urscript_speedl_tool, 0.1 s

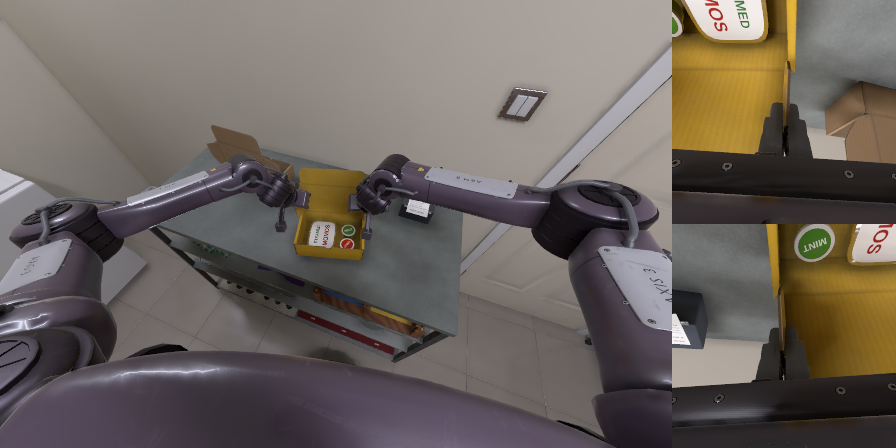R 92 546 479, 2 82 57, -100 0 3, 2. L -122 547 502, 12 82 57, -98 0 20, 2. Base. Head 9 53. Camera 712, 0 80 60, 100 0 0

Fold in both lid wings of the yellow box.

speedl(in_tool([0.016, 0.024, 0.002, 0.39, -0.08, 0.49]), a=5) # right
rq_move(244) # right
speedl(in_tool([0.013, -0.023, -0.007, -0.34, -0.08, -0.51]), a=5) # left
rq_move(244) # left
set_base([0.000, 0.000, 0.00])
set_head([0.00, 0.00])
